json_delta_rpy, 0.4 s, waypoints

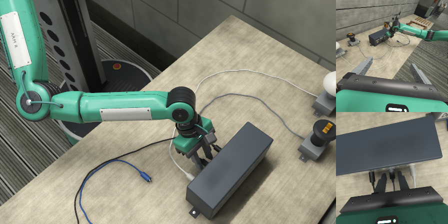R 749 -312 60, 44 -9 -89, -17 -99 1, 32. L 495 134 347, 32 -80 -50, -92 -38 3, 110. Camera 889 -692 932, -30 45 -84, 84 55 -1

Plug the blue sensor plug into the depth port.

{"right": {"position": {"x": -41.3, "y": -20.7, "z": 35.2}, "rotation": {"roll": -0.1, "pitch": 0.0, "yaw": 0.4}}, "left": {"position": {"x": 0.1, "y": 0.0, "z": 0.0}, "rotation": {"roll": 0.1, "pitch": -0.1, "yaw": 0.0}}}
